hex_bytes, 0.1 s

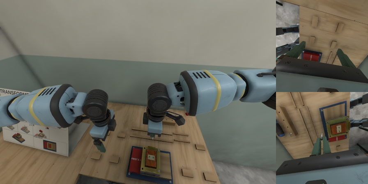R 66 412 232, 1 100 0, -16 0 -99, 8. L -134 432 228, 0 100 0, 15 0 99, 106. Head 0 38. Camera 564, 0 62 79, 100 0 0

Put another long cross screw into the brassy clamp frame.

7B090E7D9800800800F3080080080080080080008A800800
